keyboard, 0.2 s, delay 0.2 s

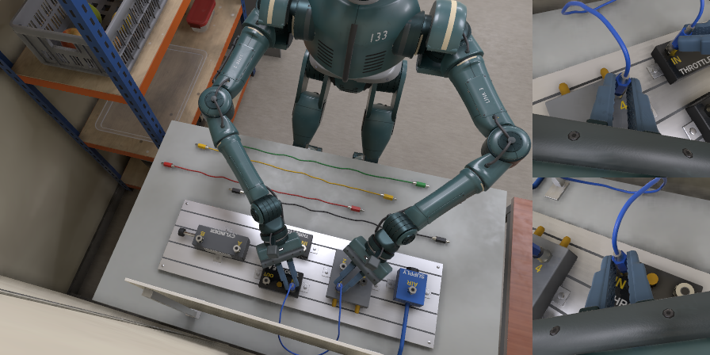R -23 1057 188, 26 62 -74, -95 1 -32, 14. L 108 1051 181, -62 61 -49, -62 0 79, 14. Base. Camera 1893, -7 91 42, 100 8 0

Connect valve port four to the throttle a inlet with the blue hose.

R> r7 s1 x14 L> a1 r7 s1 x14
